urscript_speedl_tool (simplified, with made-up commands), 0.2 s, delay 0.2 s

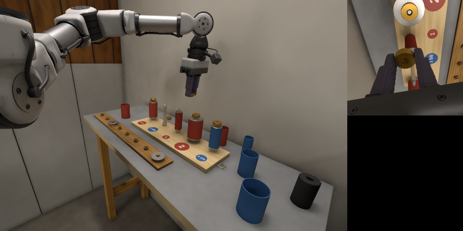R 71 126 591, -7 100 7, -64 1 -77, 27. Base. Camera 327, 2 35 94, 100 -4 0

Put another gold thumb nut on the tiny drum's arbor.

speedl(in_tool([-0.046, 0.000, 0.136, -0.03, -0.02, -0.23]), a=5)
rq_move(206)
set_base([0.000, 0.000, 0.00])
